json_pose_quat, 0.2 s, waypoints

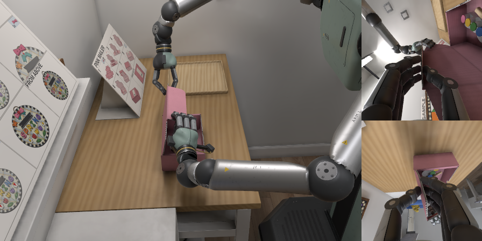R 667 -161 168, -2 57 -82, -100 -3 1, 0, tips 0 -8 143, 23 5 146, 0 6 146, -23 7 146. L 615 78 207, 12 -99 5, 45 1 -89, 0, tips 0 9 145, 23 -9 147, 0 -7 146, -23 -5 146. Base. Camera 573 989 890, 3 -80 -60, -100 0 -6
{"right": {"position": [0.667, -0.161, 0.168], "rotation": [0.205, -0.683, 0.667, 0.215], "gripper": 0.000, "thumb": [0.000, -0.008, 0.143], "index": [0.023, 0.005, 0.146], "middle": [0.000, 0.006, 0.146], "ring": [-0.023, 0.007, 0.146]}, "left": {"position": [0.615, 0.078, 0.207], "rotation": [0.211, 0.119, 0.679, -0.693], "gripper": 0.000, "thumb": [0.000, 0.009, 0.145], "index": [0.023, -0.009, 0.147], "middle": [0.000, -0.007, 0.146], "ring": [-0.023, -0.005, 0.146]}, "base": [0.000, 0.000, 0.000]}

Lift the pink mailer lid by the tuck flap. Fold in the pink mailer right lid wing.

{"right": {"position": [0.667, -0.162, 0.168], "rotation": [0.204, -0.683, 0.668, 0.214], "thumb": [0.000, 0.019, 0.125], "index": [0.023, -0.010, 0.138], "middle": [0.000, -0.012, 0.137], "ring": [-0.023, -0.011, 0.137]}, "left": {"position": [0.612, 0.078, 0.216], "rotation": [0.121, 0.024, 0.700, -0.704], "thumb": [0.000, 0.009, 0.144], "index": [0.023, -0.010, 0.147], "middle": [0.000, -0.008, 0.146]}}
